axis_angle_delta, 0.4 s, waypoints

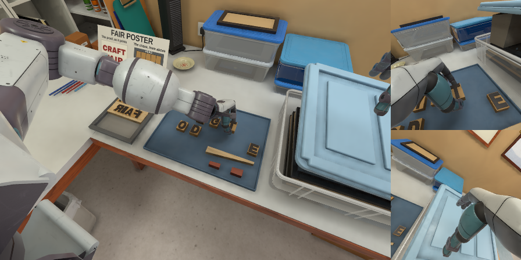R 651 -167 1200, 0 0 -100, 100 0 0, 119, tips 21 -14 152, 30 130 154, 6 130 155. L 656 144 867, 11 -34 -94, -99 -14 -6, 28, tips 21 -24 153, 22 -90 155, 9 -55 80. Camera 164 38 1465, 52 30 -80, 50 -87 0

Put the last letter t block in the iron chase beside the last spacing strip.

right position: 0.0 0.0 -0.1; rotation: -0.95 -0.03 -0.31 0.2; thumb: 0.0 0.0 0.0; index: 0.0 0.0 0.0; middle: 0.0 0.0 0.0
left position: -4.8 10.4 0.0; rotation: 0.30 -0.08 0.95 0.7; gripper: 1.3; thumb: 0.1 -1.3 -0.2; index: 0.2 1.3 -0.3; middle: 0.0 0.0 0.0
